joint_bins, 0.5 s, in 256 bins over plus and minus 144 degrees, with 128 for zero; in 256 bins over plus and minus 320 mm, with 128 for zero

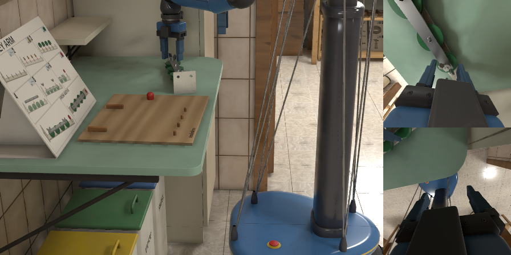R joints -11 -24 134 0 -110 14, 271 -177 130, 0 0 -100, -4 -100 0, 94. L joints -40 20 71 0 -92 104, 447 -88 48, 0 0 -100, 90 -44 -1, 52. Torso joints 805. Base. Camera 176 1997 597, 9 -93 -36, -100 -9 -2

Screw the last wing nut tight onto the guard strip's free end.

128 128 128 128 128 128 255 128 128 128 128 128 179 32 128 128 128 128
